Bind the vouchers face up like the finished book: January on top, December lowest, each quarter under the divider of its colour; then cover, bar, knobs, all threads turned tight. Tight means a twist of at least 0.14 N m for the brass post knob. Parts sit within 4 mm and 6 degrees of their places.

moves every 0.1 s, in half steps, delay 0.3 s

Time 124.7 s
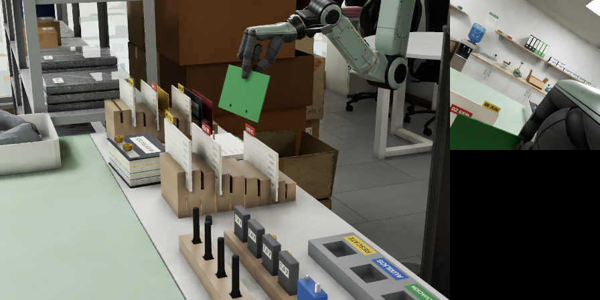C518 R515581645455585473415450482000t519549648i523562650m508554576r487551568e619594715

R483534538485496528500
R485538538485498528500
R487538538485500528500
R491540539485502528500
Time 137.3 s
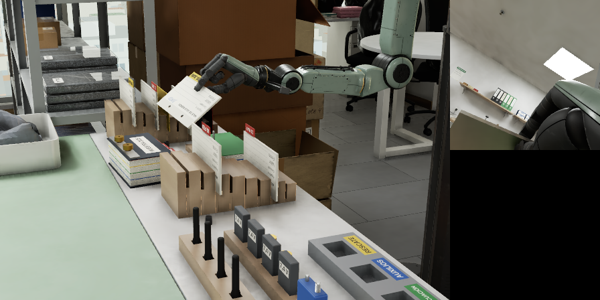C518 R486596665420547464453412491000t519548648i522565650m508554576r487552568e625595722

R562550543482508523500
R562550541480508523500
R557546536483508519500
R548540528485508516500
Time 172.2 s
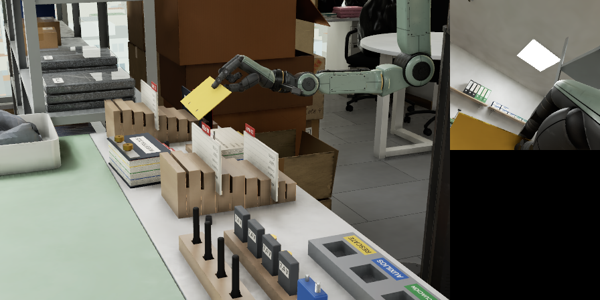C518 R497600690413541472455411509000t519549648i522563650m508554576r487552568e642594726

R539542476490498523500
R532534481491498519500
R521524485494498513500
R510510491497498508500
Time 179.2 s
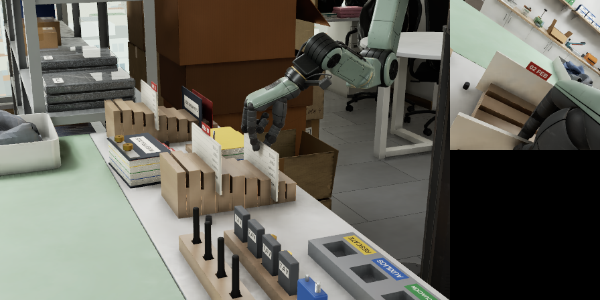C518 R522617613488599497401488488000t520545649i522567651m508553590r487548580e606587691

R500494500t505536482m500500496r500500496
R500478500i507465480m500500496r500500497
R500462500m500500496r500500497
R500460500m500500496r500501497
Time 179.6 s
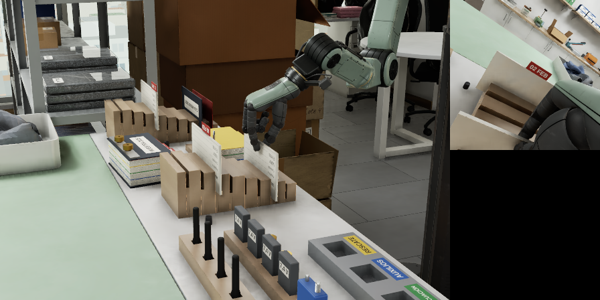C518 R522618613488599497401488488000t519548647i522565649m508552586r487548576e606587691

R500468500
Rm500500496r500501497
hold
Rm500501497r500501497
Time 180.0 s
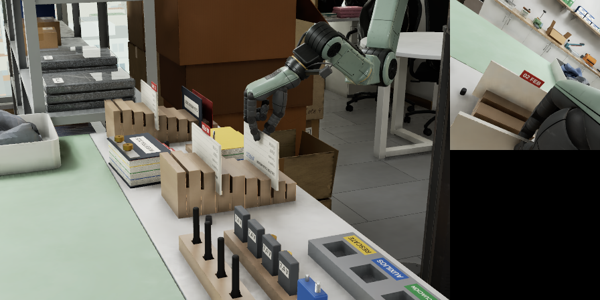C518 R522610613488599497401488488000t519548648i523565649m508552581r487549572e605586690

R500498500
hold
Rm500501499r500501499
R500498500
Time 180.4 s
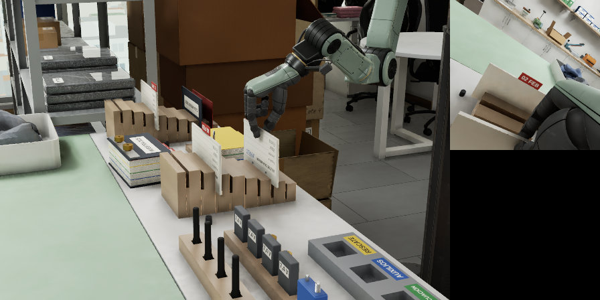C518 R522609613488599497401488488000t519548648i523565649m508553577r487550569e605586689

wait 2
R499472504
R496444511
R488434536
R479436563
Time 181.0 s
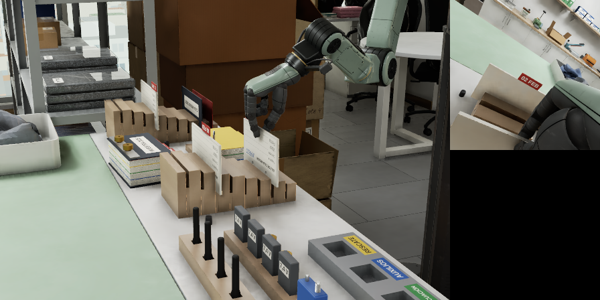C518 R522609613488599497401488488000t519548648i523565649m508554576r487551568e605586689

R472442578499498506500
R470452582496492511500
R475476575493488519500
R481500564489484527500
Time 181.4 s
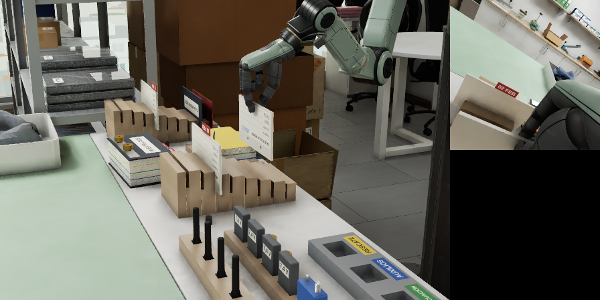C518 R519594623487599496402487488000t519548648i523565649m508554576r487551568e602586690

R484514556488484533500
R485518552486486534500
R488522549486486532500
R490526547486488532500
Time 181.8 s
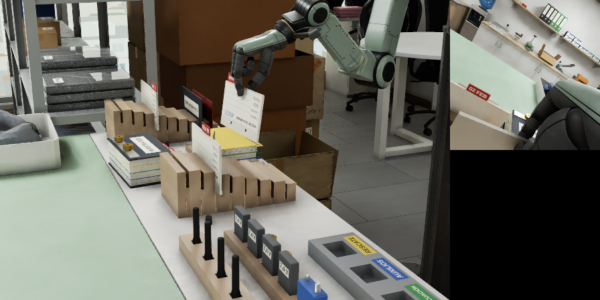C518 R512590638472595487407470480000t519548648i523565649m508554576r487551568e607591703

R493526543484492532500
R495526542485492530500
R495526540487494530500
R495526540485498530500t507535482
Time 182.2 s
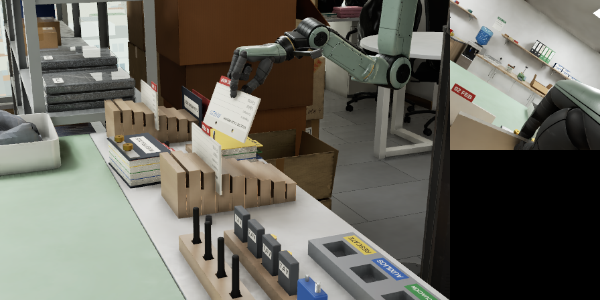C518 R509595648452584474419447476000t519548648i523565649m508554576r487551568e622595719

R495526540485500530500
R497528540485500530500
R502528539483502530500
R503526541481506529500
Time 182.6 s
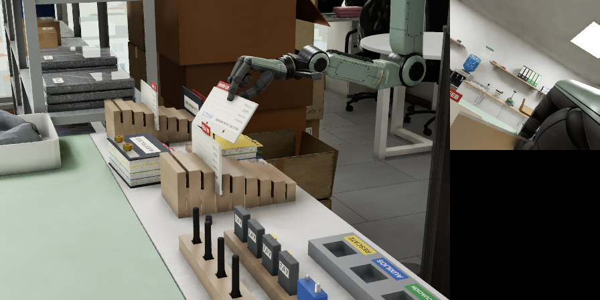C518 R507600657437568464434428480000t520548647i523565649m508554576r487551568e635595727

R503528543483508530500
R504528547483510530500
R508528546481512529500
R512528547481514527500
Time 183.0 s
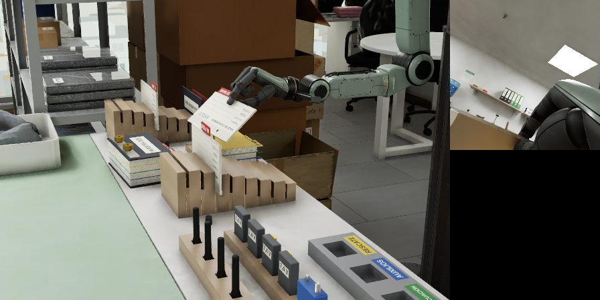C518 R507605665423547458451413492000t520548647i523565649m508554576r487551568e642594729

R514528547481516527500
R515524541482514523500
R513520531487512518500
R505510517492508511500
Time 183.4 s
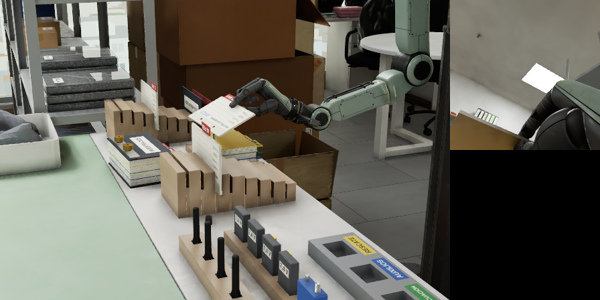C518 R508611676411524461470405509000t520548647i523565649m508554576r487551568e641594728

R501502506497504506500
hold
R498498498
hold
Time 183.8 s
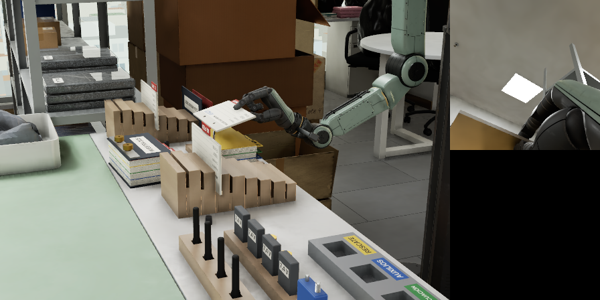C518 R511614682406510466483403519000t520548647i523565649m508554576r487551568e637595726

hold
R500508498502500498500
R501516496503500496500
R500518498
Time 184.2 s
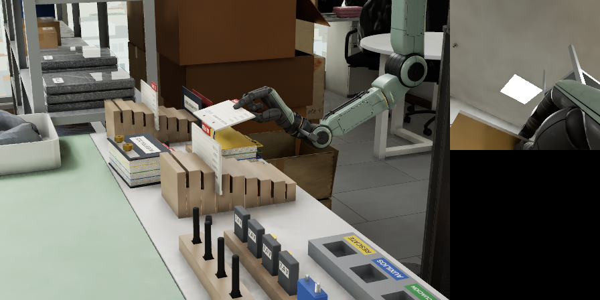C518 R510614682406510466483403519000t520548647i523565649m508554576r487551568e636595726

R498514500
R498512500
R500510500
R502510500
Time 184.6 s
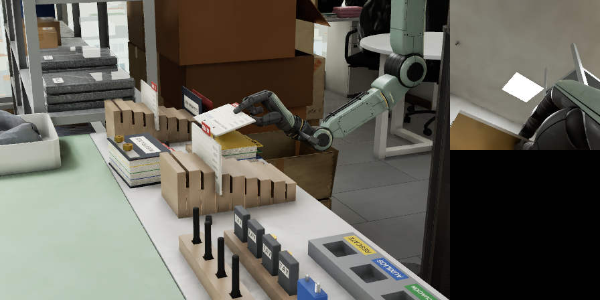C518 R510617682406511467482403518000t520548647i523565649m508554576r487551568e635595726

R500512500
R500512500
R500512500
R500508500
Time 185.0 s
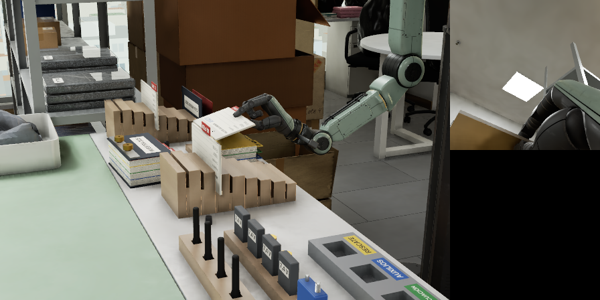C518 R510620682406511467482403518000t520548647i523565649m508554576r487551568e634595725

hold
hold
R500498500
R500500500t505527488i505473487
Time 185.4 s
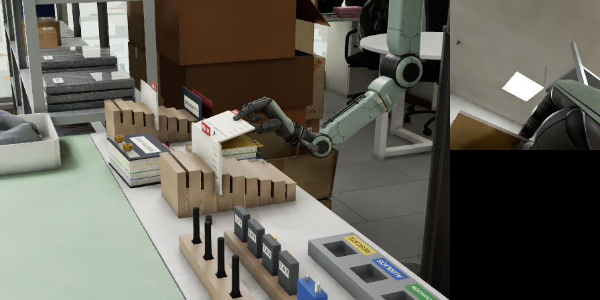C518 R510622682406511467482403518000t520548647i523565649m508554576r487551568e632595725

R500504500t502509497i502490497
R500506500t500499500i500501500
R500506500
R500506500
R500506500t500500499i500500499
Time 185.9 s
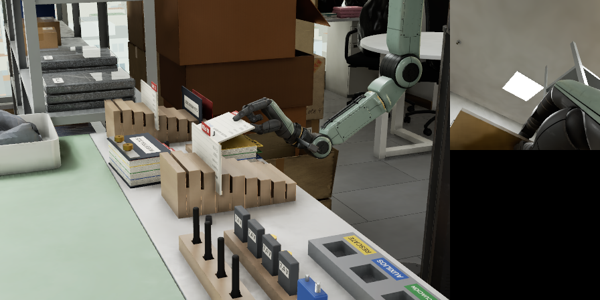C518 R510622682406512467482403518000t520547648i523566650m508554576r487551568e632595725

R504504501t501498499i500502499
R519500507i500503500
R533492512t501498500
R531472509t500499500i500501500
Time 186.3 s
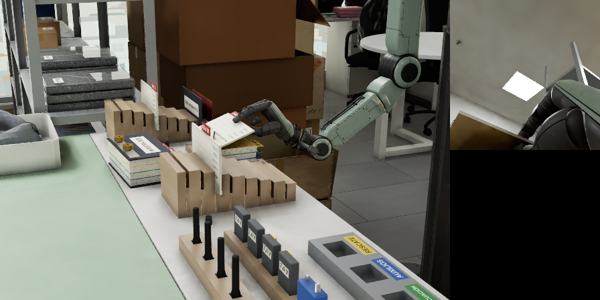C518 R510624682406511467482403518000t519545648i522567649m508554576r487551568e631595724

R518450501502498498500
R488436476507492493500m500500501r500500501
R462430449512486488500t500499501i499501501m500501504r500498505
R454438435515482482500i499502501m500498508r500499506
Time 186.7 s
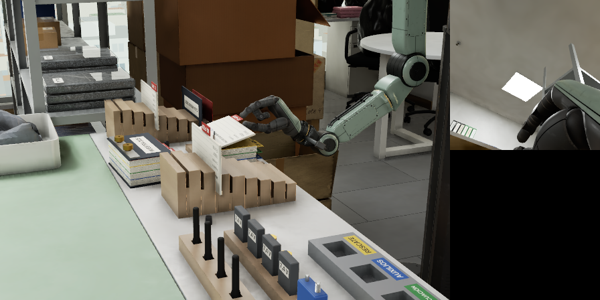C518 R516620684407512466481403518001t520542647i523569649m508554576r487551568e637595727

R459448432518482479500m500496507r500499506
R465456431518484475500m500499507r500499506
R467460432518486475500t500499500i500501500r500499506
R469466432519488473500m499502504r500499504
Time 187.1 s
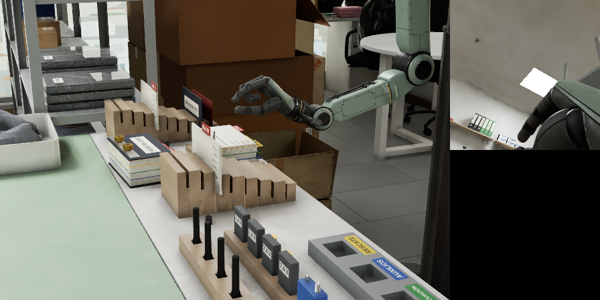C518 R509606672413526459469405505001t520541648i522571650m508553581r487550573e642594729

R470470428519490473500m499500503
R474470427519492471500
R476472427517496470500m500499502r500500501
R476472427517500470500
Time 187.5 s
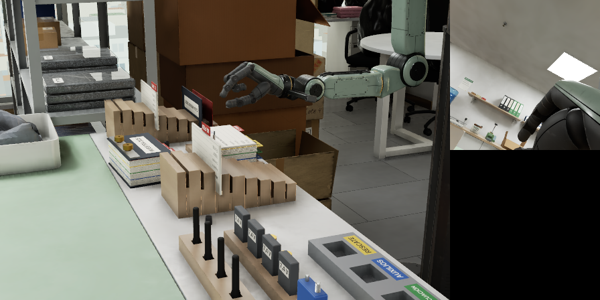C518 R502599657424548456451413488003t520541648i522572650m508553587r487549579e637595727

R476476425517502470500
R478476425515504470500
R478478425514508468500
R478480425514510466500
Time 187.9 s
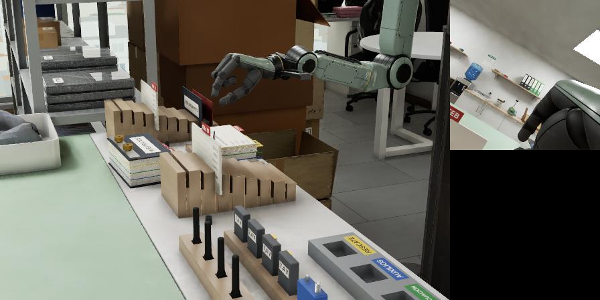C518 R498594641438569463434429476002t520540648i522572650m508552590r487549580e624595720

R482482426516512466500
R484486428516514468500
R483490430513516470500
R483496430513516470500
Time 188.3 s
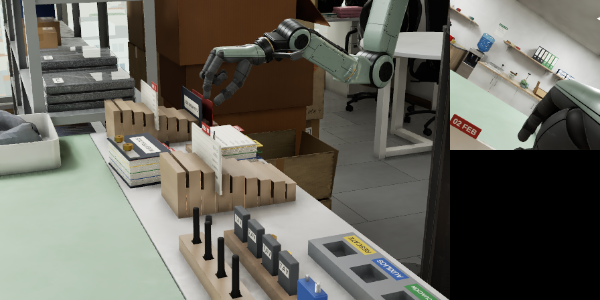C518 R493590623458588477416453475002t520540648i522572650m508552590r487549580e601589700

R485506431513516470500
R488520439511518471500
R493542456510514479500
R496560473506508487500
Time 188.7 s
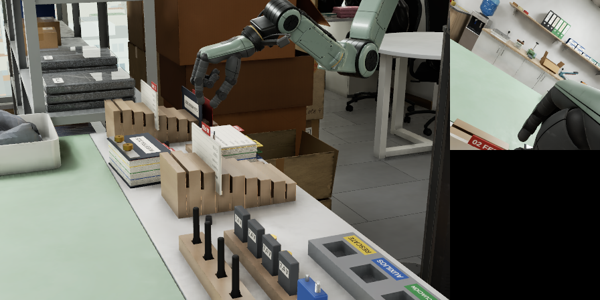C518 R491590610475596489406473481002t520540648i522572650m508552590r487549580e590579685

R500562488
R500554498
R500542502
R500530502
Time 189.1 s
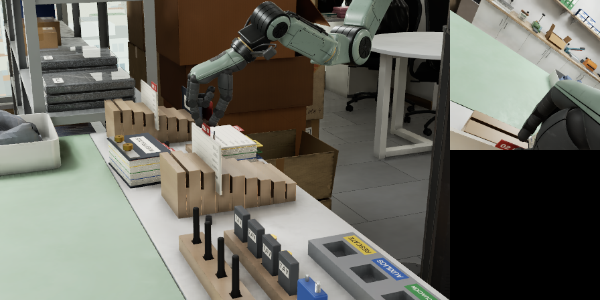C518 R490600601489599498401488489002t520540648i522572650m508552590r487549580e582569673

hold
R500506502
hold
Rm500501501
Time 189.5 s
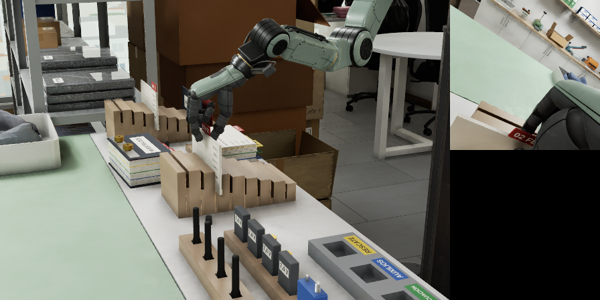C518 R490608601488599497401488489002t520540648i522572650m508552589r487549580e583570674

Rt500501500i500498500
Rt500503500i500496500m500500501
Ri500496500
Rt499503500i500495500
Rt499503500i500495500
Rt500503500i501495500
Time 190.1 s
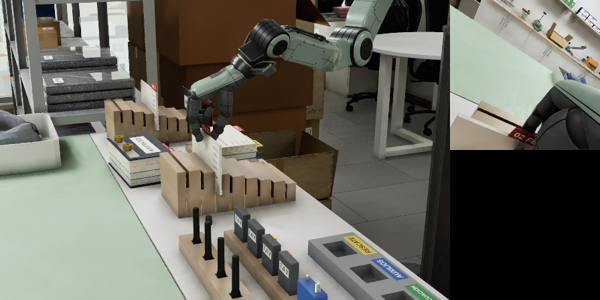C518 R490608601488599497401488488001t520541648i522570650m508553588r487549580e583570674

Rt500503501i500499500
Rt501508497i502489496m500500501r500500499
Rt503523491i505475489m500500498r500500496
Rt505535482i508463480m500500496
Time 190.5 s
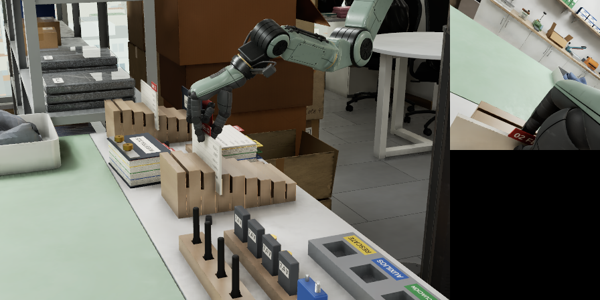C518 R490608601488599497401488489000t519544648i522566651m508552588r487549580e583570674

R500498500t506536482i508463479m500500496r500500496
R500482500t506537482i508463479m500500496r500500497
R500464500t506536482m500500496r500500497
R502458500m500500496r500500497
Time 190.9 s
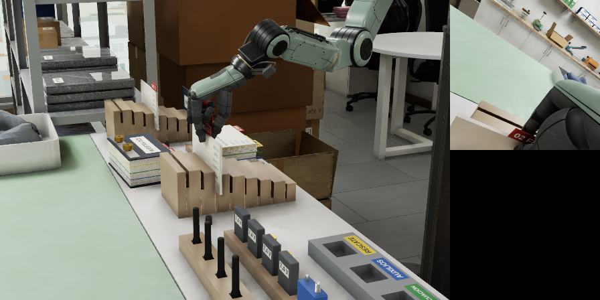C518 R490608601488599497401488488000t519546648i522563650m508552586r487549577e583570674

R502464502m500500496r500501497
R500482502
R498494500m500501497r500501497
hold
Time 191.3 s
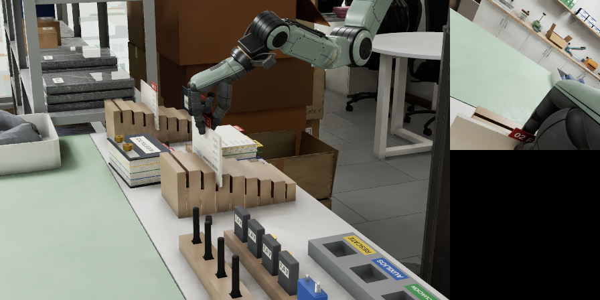C518 R490602601488599497401488488000t519547648i522563650m508552581r487549573e583569673

Rm500501498r500501497
R502492500
R500470502
R496448513
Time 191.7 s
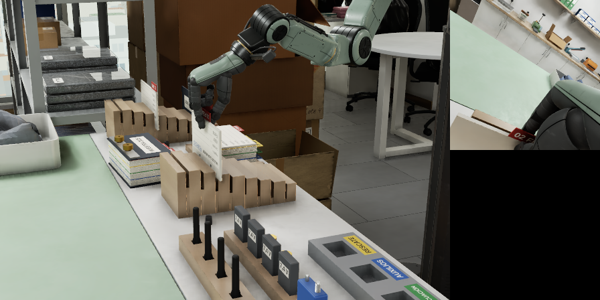C518 R490600601488599497401488488000t519547648i522563650m508553577r487550570e583569673

R487438538
R480438559
R477440575500500502500
R480450580497496506500
